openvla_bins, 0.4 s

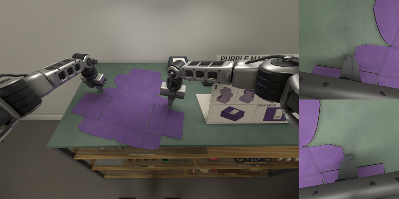R 107 21 638, 0 66 75, 97 19 -17, 0. L -280 -55 703, 5 52 85, 97 19 -17, 0. Base. Head 0 49. Camera 505, 0 -66 -75

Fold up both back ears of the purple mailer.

125 123 124 128 128 128 0 131 125 123 128 128 128 0 128 128 128 128 128
